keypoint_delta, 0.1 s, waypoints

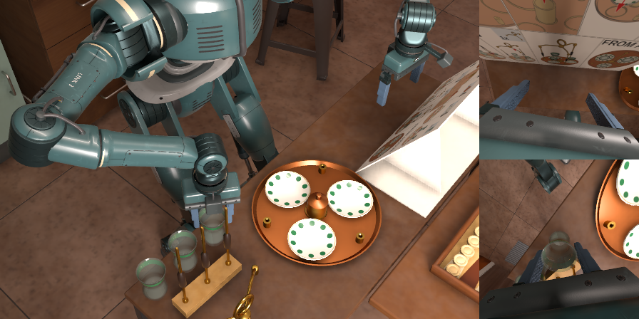R -65 1041 709, -1 100 -1, 98 1 18, 58. L 372 988 1046, 0 100 1, -77 1 -64, 110. Base. Camera 1119, -1 77 64, 100 1 0

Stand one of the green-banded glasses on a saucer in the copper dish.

R502486503506501501498499499 L500500500500500501501500499 B499500500
